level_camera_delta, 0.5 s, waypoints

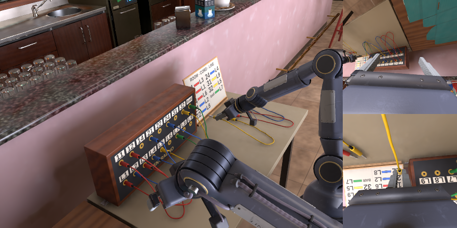R 157 747 1192, -62 64 45, -59 0 -81, 12. L -29 506 496, -27 80 54, -89 0 -46, 110. Base. Camera 832, -4 51 86, 100 8 0

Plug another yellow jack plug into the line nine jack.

R443483454500499500489 L500500500500500500500 B500500500
